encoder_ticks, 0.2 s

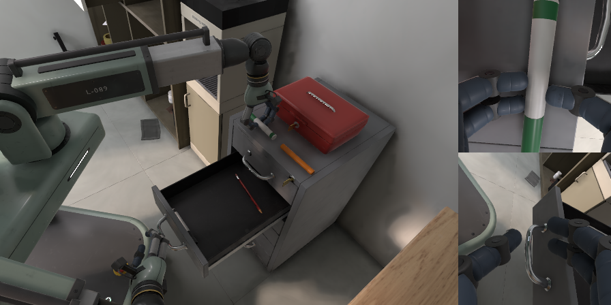R joints 0 65 8 55 -98 -76, 349 28 129, -37 81 -45, 55 58 60, 24, tips 0 -21 146, 12 20 147, -12 20 147. L joints 29 93 142 10 -87 15, 582 420 209, 17 -10 -98, -71 -71 -5, 14, tips 0 17 129, 12 -13 131, -12 -14 130. Torso joints 330. Camera 559 -245 810, -7 66 -74, 99 15 5
2049,2788,8,2678,928,1187,24,0,-21,146,12,20,147,-12,20,147,2380,3106,142,2160,1058,2224,14,0,17,129,12,-13,131,-12,-14,130,330

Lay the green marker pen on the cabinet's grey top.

2049,2788,8,2678,928,1187,24,0,-21,146,12,20,147,-12,20,147,2381,3097,141,2159,1070,2222,0,0,13,127,12,-8,128,-12,-11,128,330
